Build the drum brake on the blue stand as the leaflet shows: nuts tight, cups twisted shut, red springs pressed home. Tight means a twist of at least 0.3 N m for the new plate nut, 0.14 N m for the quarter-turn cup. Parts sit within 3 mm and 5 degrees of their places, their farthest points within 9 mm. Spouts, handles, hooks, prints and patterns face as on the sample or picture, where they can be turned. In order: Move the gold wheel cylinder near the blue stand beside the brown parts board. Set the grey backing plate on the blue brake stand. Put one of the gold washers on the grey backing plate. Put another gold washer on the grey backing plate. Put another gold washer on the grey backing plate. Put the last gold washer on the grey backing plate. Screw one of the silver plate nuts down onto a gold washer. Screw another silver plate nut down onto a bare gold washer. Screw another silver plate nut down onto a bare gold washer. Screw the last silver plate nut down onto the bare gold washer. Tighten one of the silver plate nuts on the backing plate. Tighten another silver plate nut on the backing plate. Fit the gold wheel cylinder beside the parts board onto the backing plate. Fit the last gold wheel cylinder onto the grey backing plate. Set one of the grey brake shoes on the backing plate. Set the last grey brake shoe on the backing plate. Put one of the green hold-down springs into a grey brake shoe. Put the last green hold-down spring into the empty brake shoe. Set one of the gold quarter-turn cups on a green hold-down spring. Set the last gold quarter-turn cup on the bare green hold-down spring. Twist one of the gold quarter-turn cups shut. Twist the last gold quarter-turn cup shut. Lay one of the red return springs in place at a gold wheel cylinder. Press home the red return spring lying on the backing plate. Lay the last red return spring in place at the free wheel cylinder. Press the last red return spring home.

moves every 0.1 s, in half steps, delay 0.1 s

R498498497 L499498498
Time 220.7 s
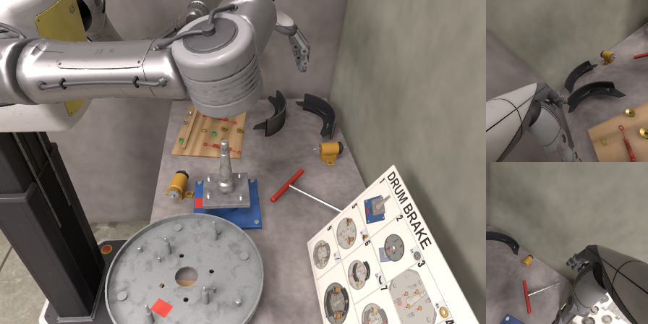C541 R517594444500600500600500505104t509490633i525612635m507613635r489613631e491553356 L491652561500600500400500495104t509510633i525388635m506387635r489387631e391646560

B497498500
B488494500
L495496496 B477487501
B465481501
B456476501
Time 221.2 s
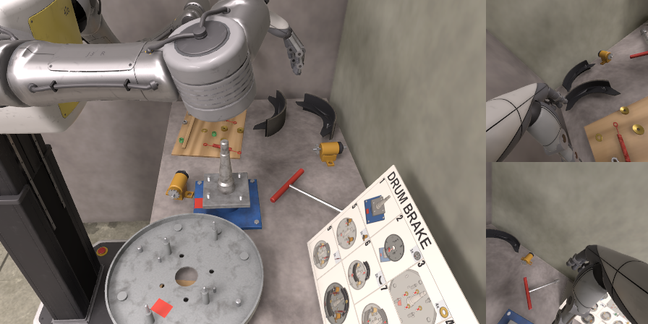C541 R510594440499600500600501505104t509490633i525612635m507613635r489613631e483553351 L483652556499600499400499495104t509510633i525388635m506387635r489387631e382646555

B448472500
B444469501
B441468501
B442469501
B446470501
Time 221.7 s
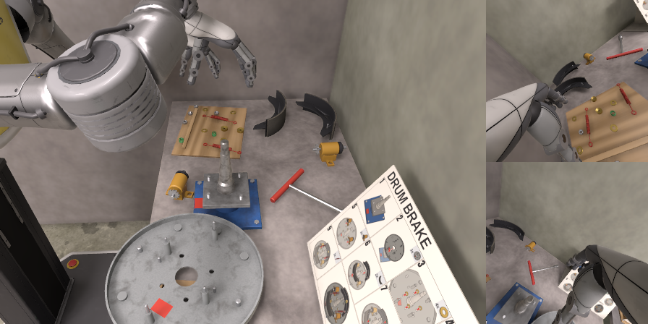C541 R482594423500600500600500505104t509490633i525612635m507613635r489613631e456553335 L455652539500600500400500495104t509510633i525388635m506387635r489387631e355646538

B452473501
B460478501
B470484501
B482490501
hold
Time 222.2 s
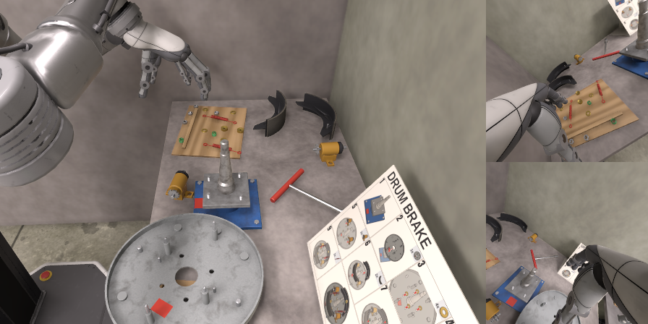C541 R463594412500600500600500506104t509490633i525612635m507613635r489613631e438554324 L435651528500600500400500494104t509510633i525388635m506387635r489387631e337646527

hold
hold
hold
hold
hold
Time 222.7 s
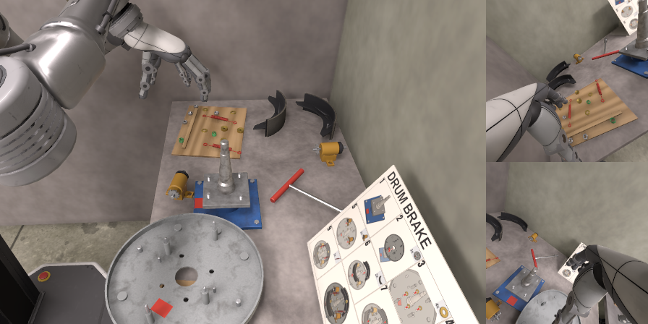C541 R464594412500600500600500506104t509490633i525612635m507613635r489613631e438553324 L436652529500600500400500494104t509510633i525388635m506387635r489387631e336646527

hold
hold
hold
hold
hold
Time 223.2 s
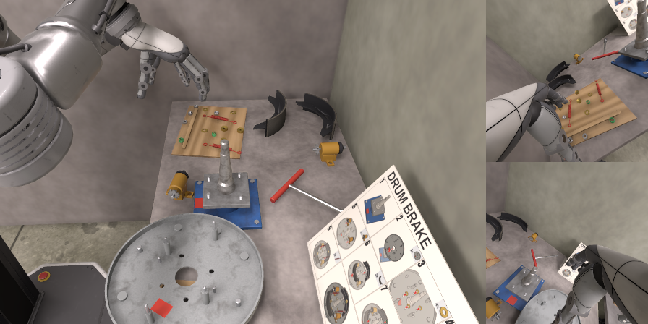C541 R464594412500600500600500506104t509490633i525612635m507613635r489613631e438553324 L436652528500600500400500494104t509510633i525388635m506387635r489387631e336646527

hold
Lr499514501
Lr499542493
Li501500500r500564464
Lr501550446
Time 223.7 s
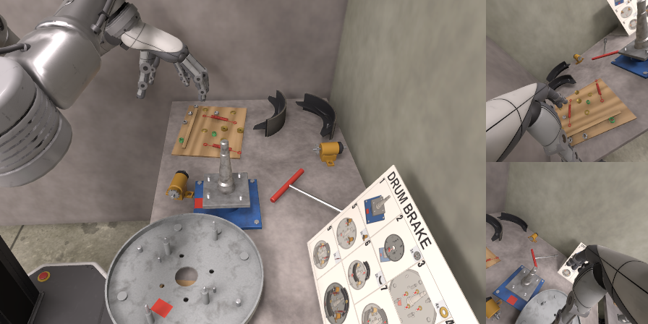C541 R464594412500600500600500506104t509490633i525612635m507613635r489613631e438553324 L436652528500600500400500494104t509510633i525388635m506387635r488446608e336646527

Lr502523455
hold
Lr501501493
Lt500497501i500501501m500501500r500500495
L501500482t501494501i500505501m500504500
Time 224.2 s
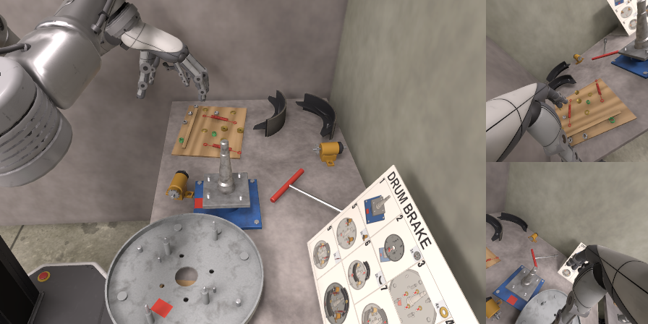C541 R463594412500600500600500506104t509490633i525612635m507613635r489613631e438553324 L436652528500600500400500494104t509509633i526388635m506388635r489457573e336646527

L505502459500504500500t501491501i500508501m500508500
L510506426500506500500t502490500i500509500m500510500
L516510399500508500500t502491499m500510500
L521514379500508500500t501491500m500510500
L522516368500510500500t501491500i500503499m500510500
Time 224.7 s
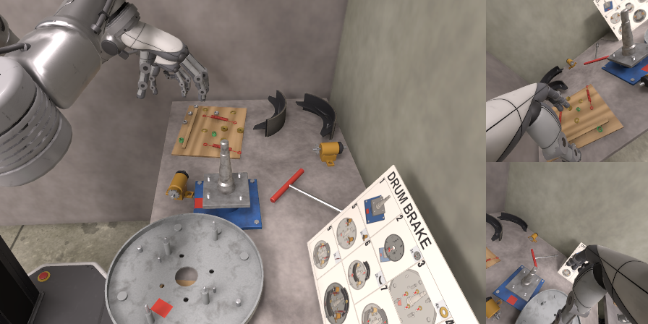C541 R463594412500600500600500506104t509490633i525612635m507613635r489613631e438553324 L440655509499600500400499499077t511495634i526400636m506402635r489457572e342651521

L523520365500510500500t501495500i500507499m500511500e548532440
L521526366500510500500t501497500i500509500m500505500e545532433
L521534366499512498500t501497500i500509500m500504500e541530431
L522538368499512498500t501496500i500504500
L520542371499510498500t500499500i500500499
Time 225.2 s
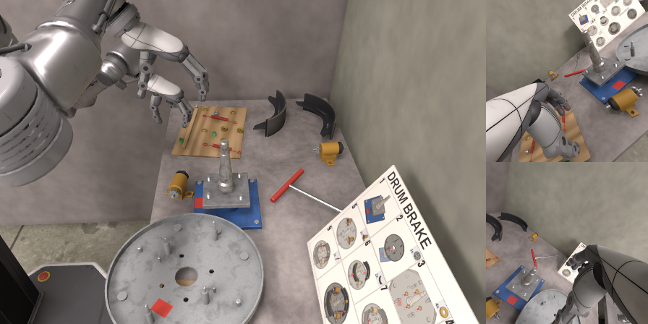C541 R463594412500600500600500506104t509490633i525612635m507613635r489613631e438553324 L446662475500600500400500509059t512487634i525411636m506412635r489457572e352658505

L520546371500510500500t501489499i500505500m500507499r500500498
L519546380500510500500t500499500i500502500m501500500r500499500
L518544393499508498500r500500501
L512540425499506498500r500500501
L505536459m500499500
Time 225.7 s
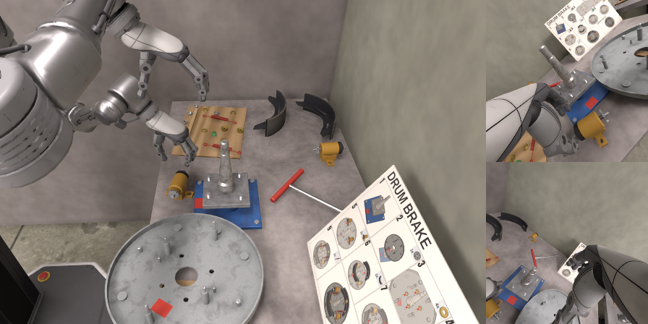C541 R464594412500600500600500506104t509490633i525612635m507613635r489613631e438553324 L452675446500600501401500516056t513485634i526413635m507413635r489457572e358663489

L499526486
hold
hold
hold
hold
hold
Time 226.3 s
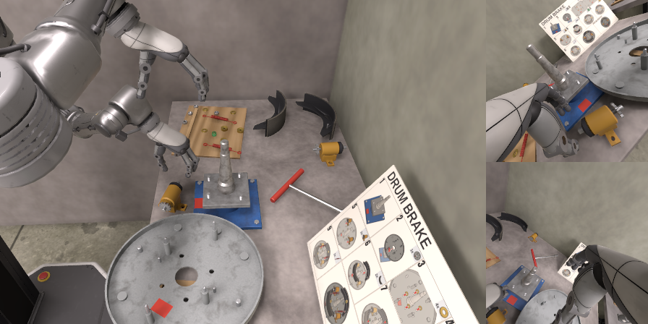C541 R464594412500600500600500506104t509490633i525612635m507613635r489613631e438553324 L452678445500600500401500516056t513485634i526413635m507413635r489457572e357663488

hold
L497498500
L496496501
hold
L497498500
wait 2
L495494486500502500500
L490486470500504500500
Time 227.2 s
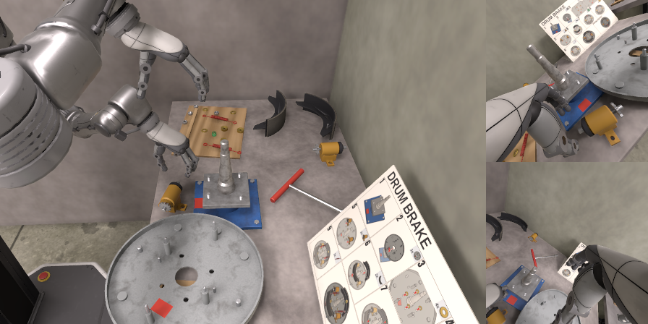C541 R464594412500600500600500506104t509490633i525612635m507613635r489613631e438553324 L451677445500600500401500516056t513485634i526413635m507413635r489457572e357663487

L486482451500508500500
L483484436500508500500
L486498446500506500500
L489514468500504500500
L495516489
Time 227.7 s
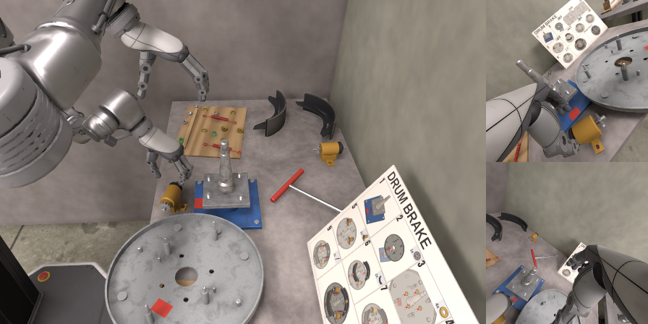C541 R464594412500600500600500506104t509490633i525612635m507613635r489613631e438553324 L448675432500600501402500522056t513485634i526413635m507413635r489457572e358664481

L496508498
hold
hold
L500516500
L500534500497502500500
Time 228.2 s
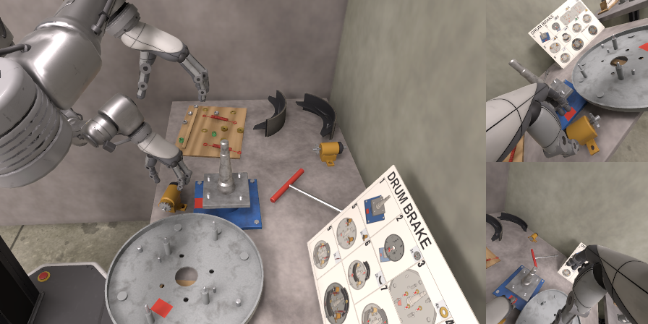C541 R464594412500600500600500506104t509490633i525612635m507613635r489613631e438553324 L448678432500600501403500522056t513485634i526413635m507413635r489457572e357664481

L497544500
L497542500
L497538500
L498534501
L498520501
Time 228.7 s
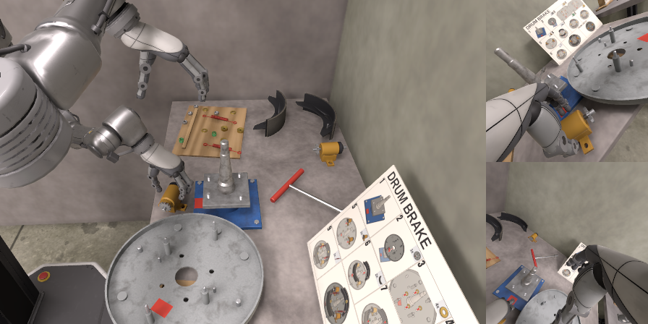C541 R463594412500600500600500506104t509490633i525612635m507613635r489613631e438553324 L448688432500600499403500523056t513485634i526413635m507413635r489457572e353665482

hold
L499498498
Lt500498500i500502500m500502500
Lt501495500i500505500m500505500
Li500505500
Lt501496500i500505500m500505500
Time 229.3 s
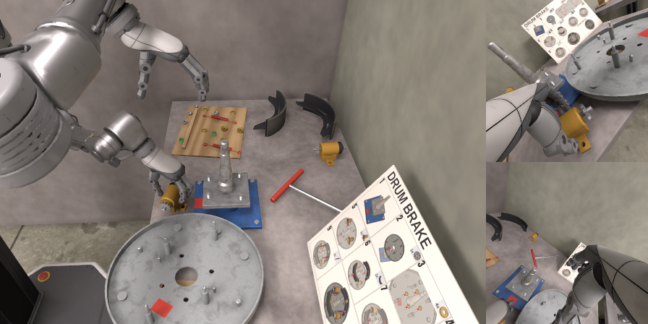C541 R464594412500600500600500506104t509490633i525612635m507613635r489613631e438553324 L448690432500600499403500523048t513481634i526417635m507417635r489457572e352665482

Lt501496500i500505500m500505500
Li500505500m500505500
Lt501497500i500505500m500505500
Lt501496500i500501500m500502500
Lt499500500i500501500m500501500
Lt501483496i499509498m499509497r500500498
Lt503465489i498519495m499517494r500500497
Lt505454480i497525492m499524490r500500497
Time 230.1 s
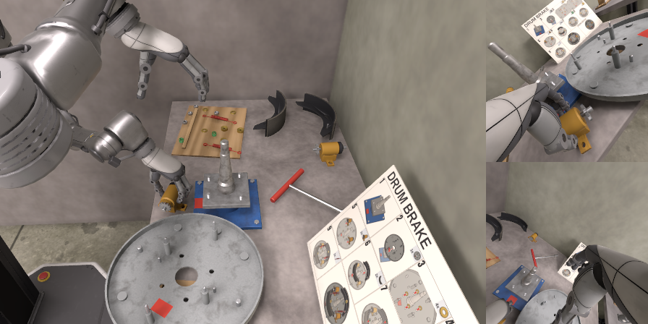C541 R464594412500600500600500506104t509490633i525612635m507613635r489613631e438553324 L448690432500600499403500523037t514476634i526423635m507423635r489457570e352665482

Lt505455481r500500497
Lt505454480i497526492m499524490r500500497
Lt505455480r500500497
Lt505455480r500500497
Lt505455480r500499497
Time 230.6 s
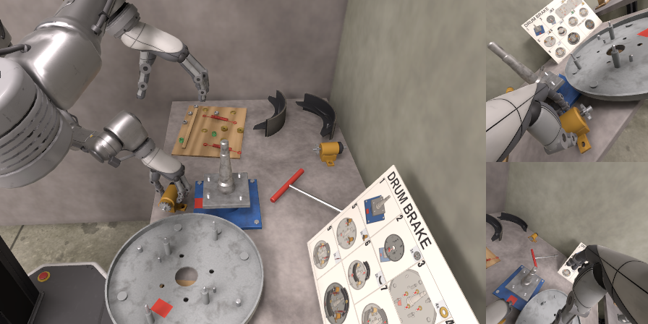C541 R464594412500600500600500506104t509490633i525612635m507613635r489613631e438553324 L448690432500600499403500523034t514475634i525424635m507424635r489456565e352665482

L497498500t505455480r500499497
Lt505455480r500499497
L497486502t505455480r500499498
L496468505t505455480
L494456522t505455480r500498499
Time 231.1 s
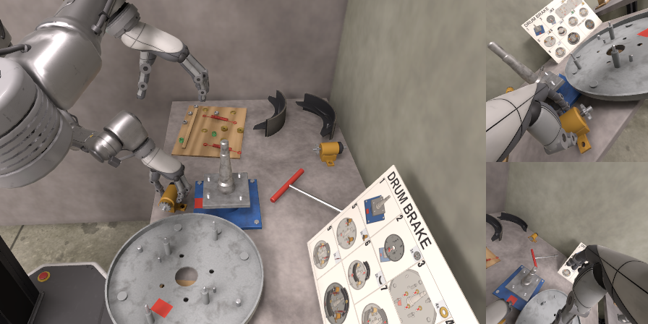C541 R464594412500600500600500506104t509490633i525612635m507613635r489613631e438553324 L448689432500600499403500523034t514475634i525424636m507424635r489455561e353665482

L486454549t505455480
L480468574t505455480
L477486588t505455480e471488566
L475504592t505455480e462484570
L474512590t505455480e457484566
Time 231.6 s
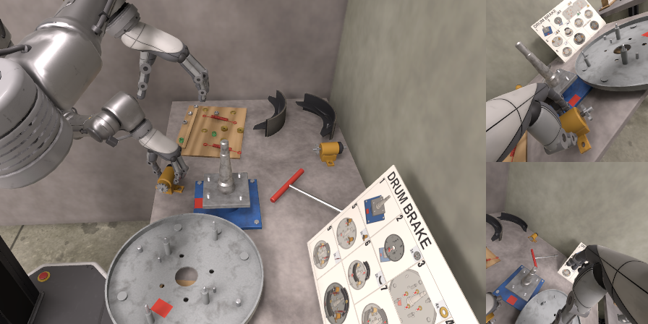C541 R463594412500600500600500506104t509490633i525612635m507613635r489613631e438553324 L444683448500600499403500523034t514475634i525424636m507424635r489453560e346663495

L478516575t505455480e460486551
L486520552t505455480e472490533
L493520527t504455480e485494516
L496520508t504455480e492498503
L497512500t504455480e499500498
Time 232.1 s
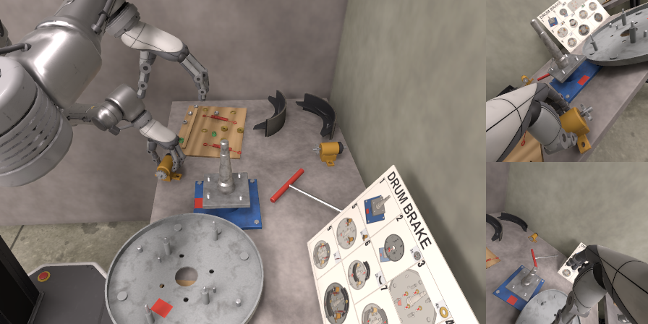C541 R464594412500600500600500506104t509490633i525612635m507613635r489613631e438553324 L440689462500600499403500523034t514475634i525424636m507424635r489453560e338661503

Lt504455480
Lt504454480
Lt504455480
Lt504455480
L498490501t504455480
L500474503t504455480
L503466515t504455480
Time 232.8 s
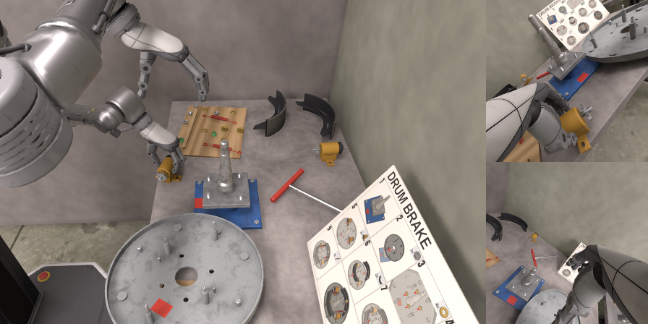C541 R464594412500600500600500506104t509490633i525612635m507613635r489613631e438553324 L440689463500600499403500523034t514475634i525424636m507424635r489453560e338660504

L509470536t504455480
L512484553t504455480
L512492558t504455480
L510502545t504455480
L504512526t504455480
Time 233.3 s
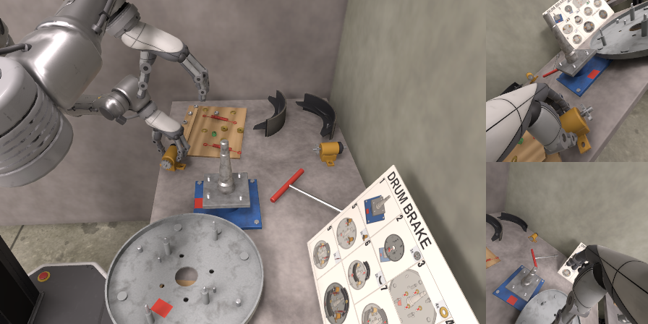C541 R464594412500600500600500506104t509490633i525612635m507613635r489613631e438553324 L443686474500600499403500523034t514475634i525424636m507424635r489453560e339657511

L500518507t504455480
L497514500t504455480
L498506497502500499500t504455480
Lt504455480
L499498498t504455480
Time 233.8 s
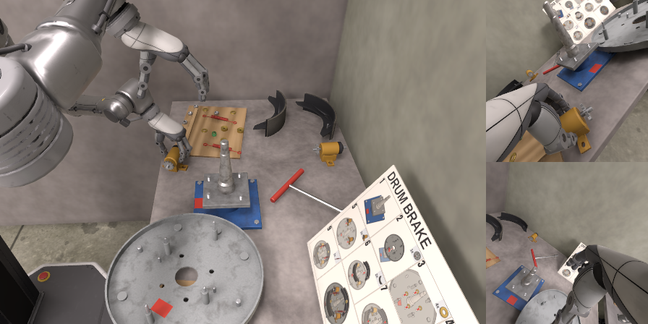C541 R463594412500600500600500506104t509490633i525612635m507613635r489613631e438553324 L444690476500600499403500523034t514475634i525424636m507424635r489453560e338657511

Lt504455480
Lt503455480
L498500497t501475493i499513497m499512496
L496498498t500501500i500501500m500501500
L496496498i500499500m500499500
hold
L499496498t500499500i500499500
Lt500500499m500499500
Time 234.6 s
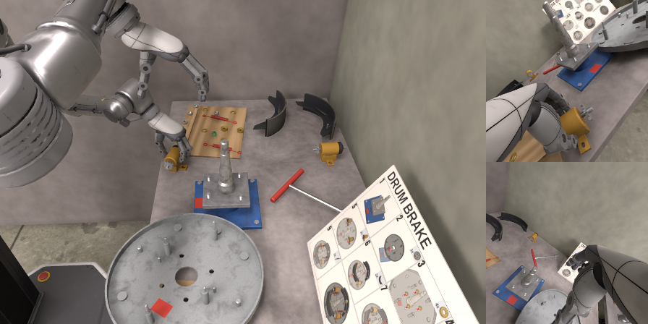C541 R464594412500600500600500506104t509490633i525612635m507613635r489613631e438553324 L444690475500600500403500523039t514478634i526422636m507422635r489453560e338657511

L499488498t500503500i500495500m500495500
L499472498t499507500i500493500m500491500r500502505
L499470498t499508500i500493500
L497486500t499504500i500497500m500497500r500501506
L497506500t500501500m500501500r500501506
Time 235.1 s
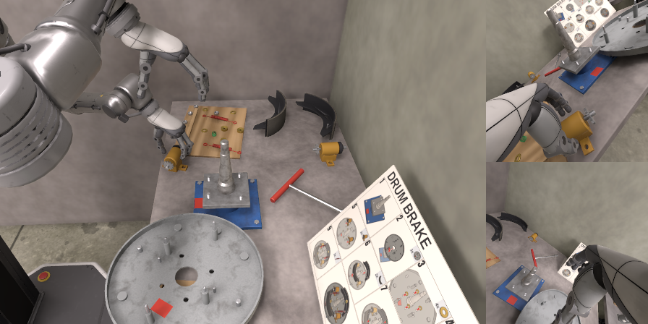C541 R464594412500600500600500506104t509490633i525612635m507613635r489613631e438553324 L444686475500600500403500523055t513485634i526415636m507413635r489455566e339656512

L497522500t500498500r500501505
L499522498
L499512498r500501502
hold
hold
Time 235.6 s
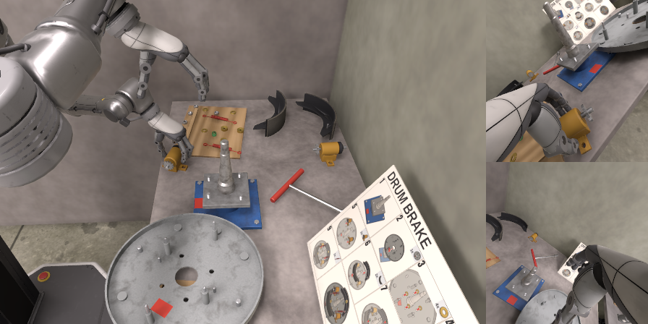C541 R464594412500600500600500506104t509490633i525612635m507613635r489613631e438553324 L444690475500600500403500523053t513484634i526415636m507415636r489457571e338657511

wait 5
Lt500501500i500499500
Lt499506501i500492501m500496500r500501505
Lt497515501i499485501m500487501r499499525
Lt496522500i499479500m499478501r498471553
Lt497519498i499482498m499478499r498441552
Lr498441531
Lm500494499r499440519
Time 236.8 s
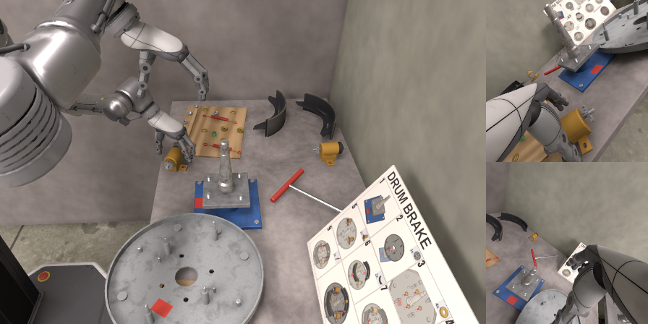C541 R462593412500600500600500506104t509490633i525612635m507613635r489613631e438553324 L443686476502600501403502523103t509508633i525390636m506389635r488440619e339657511

L502526496r501441510
Lr501442504
Lr501443502
Lr500440498
Lr500443497
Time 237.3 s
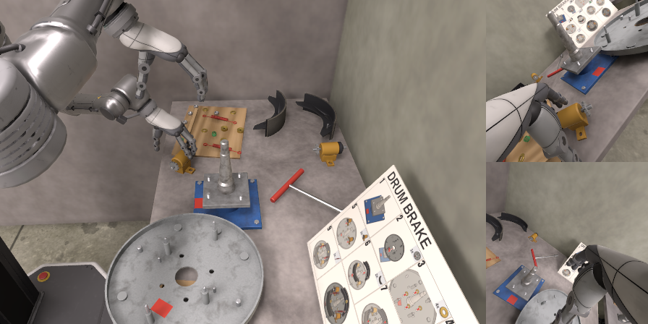C541 R463594412500600500600500506104t509490633i525612635m507613635r489613631e438554324 L444686476504600502403504522104t509510633i525390636m506387635r490418624e338657511

Lr499446496
Lr498450496
R508504494t500502501i500498501m500497500r500497500 L498522494i500499500m499505501
R519514481500504500500t501506501i500494501m500494500r500494500 L497504492m499507501r498458496
R535526463500506500500t501509500i500491500m500491500r500491500 L499484478t501494501m499508502r501507505
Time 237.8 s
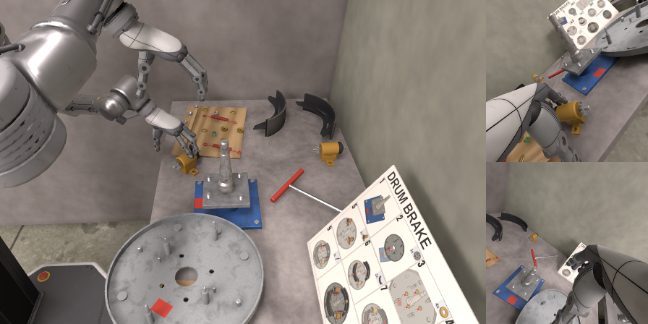C541 R464594411500600500600500506103t509491633i525610636m507611635r489611631e438555323 L444686475505600500403505522104t509510633i525388635m508380634r487374626e338657510

R551536441500508500500t502510500i500493499m500490500r500490500 L502446452t501491501r501530508
R558546423500512500500t502510500i500495498m500489500r500490500 L496428419t502489501r501526506
R564554411502514499500t502510500i500495499m500489500r500490500 L497426394t502489500r500510501
R570562409502514499500t502510500i500492500m500489500r500489500 L500428381t502490500r500509500
R574568412499514498500t502510500i500491500m500490500r500489500 L502432377t501492500r500510500
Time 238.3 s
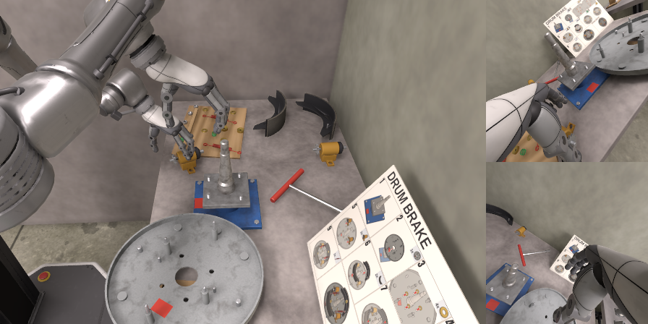C541 R479606394499600500600501496072t512508634i525598635m506594635r489595631e434562309 L444673458501600500403501523092t511495634i525387635m507388636r488400632e352660501

R574574414499514498500t502511500i500490500m500490500r500489500 L498434378t501492500r500510500
R573576417500512497500t502510500i500490500m500489500r500490500 L491438378t501492500r500511500
R570576419502512499500t501509500i500489500m500489500r500490500 L481440378t501492500r500511500e578492421
R566578420500514497500t501509500i500489500m500489500r500490500 L472442377t501492500r500511500e586480442
R564580424499512498500t501508500i500489500m500495500r500495500 L465446377t501492500r500510500e599462463
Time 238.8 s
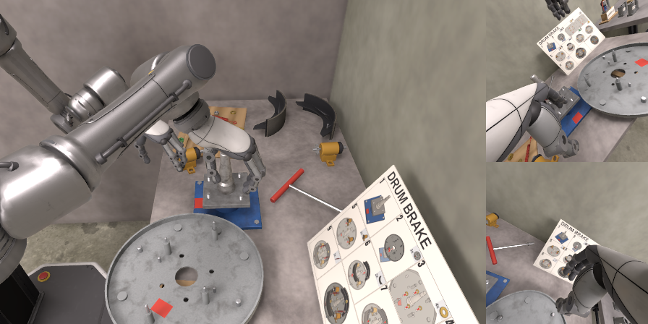C541 R499625373499600500599501485040t514523634i525581635m506577635r489578631e429572300 L442656426500600500403500523079t513483634i525387635m507388636r488417631e373659481

R561576434499510498500t500502500i500495500m500497500r500496500 L455452380t501493500r500505500e608450471
R548564448500510497500t500502500i500496500 L449458386t501493500r500505500e608440468
R526550471500506497500t500504499i500497499m500497499 L447464393t500497500i500502501r500499501e606432462
R510534490t500499500i500499500m500499500 L446464396t500495498i500509502m500504500r500470500e634392474
R502518499t500501500i500499500m500499500 L445468401t499503500i500503501m500501500r500488501e647360475
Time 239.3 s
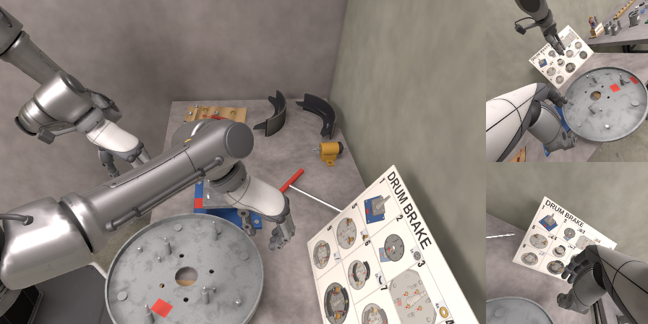C541 R511643359499600500597501477025t515530634i525571635m506571635r489572631e428579299 L429644393501600500403501523067t515473634i525392636m507389636r488417633e402642472

Rt501511498i499494499m500497499 L452476414t500501500i500502499m500504499r500508498e625360461
Rt500500501i500500501m500501500 L466496443i500501498m500506499r500508498e573404467
Rt500498501i500502501 L480512472t500500501i500505499m500509500r500504499e536448491
L491514494498500504500i500505498m500510500r500502500e515478507
L497506502i500505499m500510500r500508500
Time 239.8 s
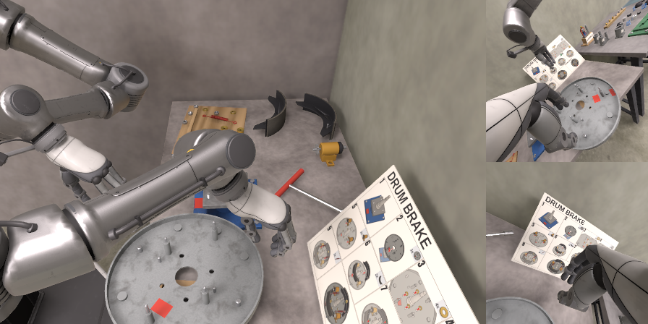C541 R511644358500600500597500477025t515531634i524571636m506572635r489572631e428580299 L422644380501600501403501523060t514474634i525399636m507397635r488417631e420620466

Lt500498500i500507500m500510500r500505500
Lt501497499i500509500m500511500r500505500
Li500511500m500511500r500505500
Lt500498500i500511500m500511500r500504500
R495496504 Li500511500m500511500
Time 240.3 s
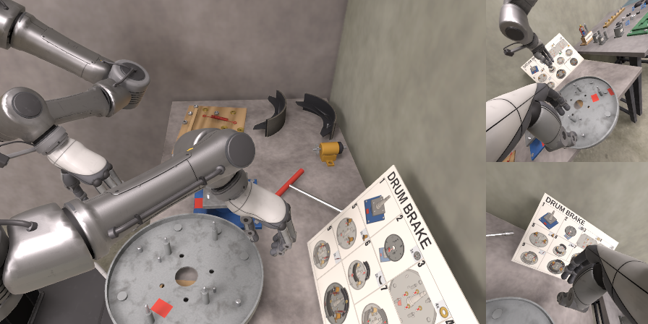C541 R511644359500600500597500477026t515530634i524572636m506572635r489572631e428580299 L423644380500600500403500523040t515471634i524414636m507417635r489427631e420620467

L496498505t500499500i500511500m500511500
R495496504 Li500511500m500505500
Li500505500m500505500
L498500501t500496499i500503499m500501500
Lt502480494i499510497m500506498
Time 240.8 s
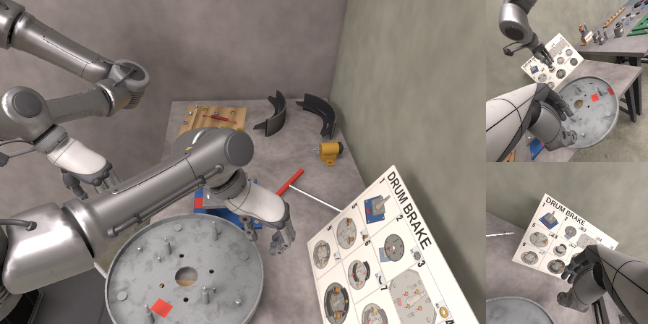C541 R511644359500600500597500477026t515530634i524572636m506572635r489572631e428580299 L422644380500600500403500523026t515470634i524427635m506427635r489428631e420620467

R498500501 L498502501t499500500i500501500m500501500
R498510501e501520504 L497510502t500493498i500505499m500503499e500510503
R497524502e501534504 L497524502t498511503i501496501m500498501e500526503
R497538502e502546506 L498538501e500540503
R498548501e502550506 L498550501e498546504
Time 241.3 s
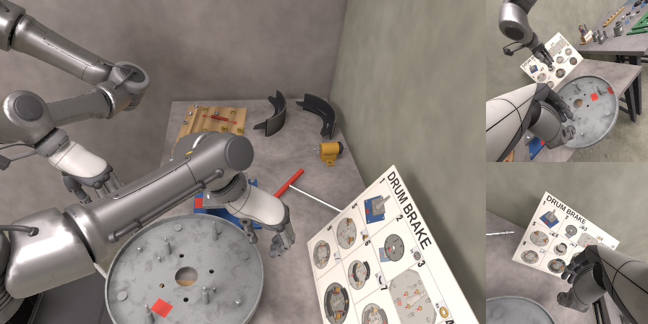C541 R511649359500600500597500477026t515530634i524572636m506572635r489572631e428585299 L422649380500600500403500523022t516467634i525430635m506429635r489428631e420625467

R498550501e502550506 L498550501i500499501e499546506
R497548502e502548506 L498548504e499544506
R497542502e504546505 L497542502e501542504
R497540502e504546505 L497542502e500542503
R497536502e504544505 L497538502e501540502
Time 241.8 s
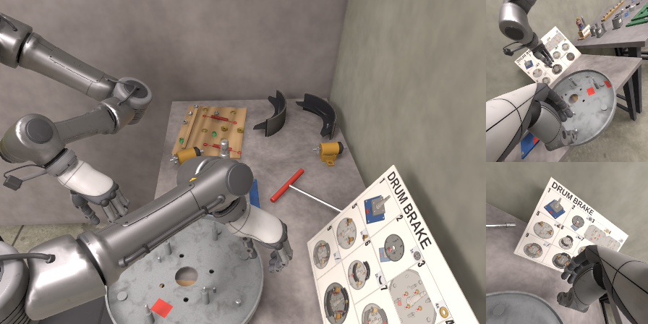C541 R511661359500600500597500477026t515530634i524572636m506572635r489572631e428597299 L422661380500600500403500523025t515470634i525429636m506428635r489428631e420637468

R497540502e504546505 L497540502e501542502
R497542502e504548505 L498542501e501544502
R498542501e504550505 L498544501e500546503
R498540501e502548506 L498542501e500544503
R498538501e504544505 L497540502e501542502
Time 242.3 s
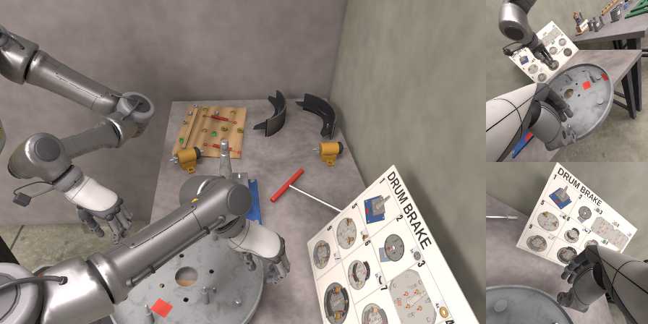C541 R511673359500600500597500477026t515530634i524572636m506572635r489572631e428609299 L422673380500600500403500523025t515470634i525429636m506428635r489428631e420648468

R497536502e502544503 L497536502e503540500
R497526502e502540503 L498528501e504536499
R497514502 L498514501e503522500
R498502501
hold
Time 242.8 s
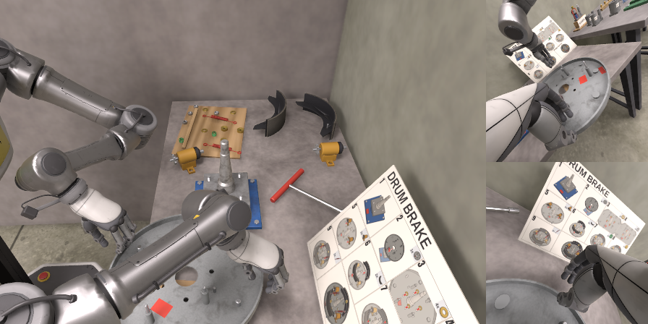C541 R511679359500600500597500477026t515530634i524572636m506572635r489572631e428616299 L422679380500600500403500523025t515470634i525429636m506428635r489428631e420655467

hold
hold
R498502501 L498504501
R497516500 L498518501e506490508
R496532498 L499532498e511480512
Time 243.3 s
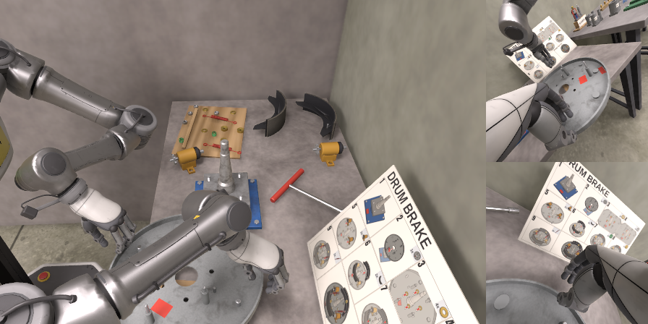C541 R511679359500600500597500477026t515530634i524572636m506572635r489572631e428616299 L422680380500600500403500523025t515470634i525429636m506428635r489428631e421655467

R496538498 L499536498e507488513
R498534501 L498534501e498502511
R497532502 L497532502
R497528502 L497528502
R497516500 L498518501
